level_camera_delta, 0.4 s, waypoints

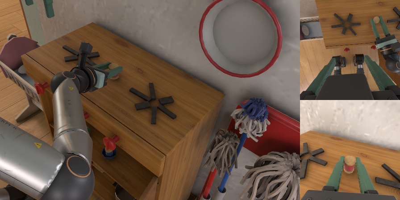R -79 542 677, 41 39 82, 90 -1 -44, 30. L -265 354 679, 0 100 0, 77 0 -64, 80. Camera 1283, 4 71 71, 100 -6 0

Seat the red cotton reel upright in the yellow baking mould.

R494453449500491500470 L500491500
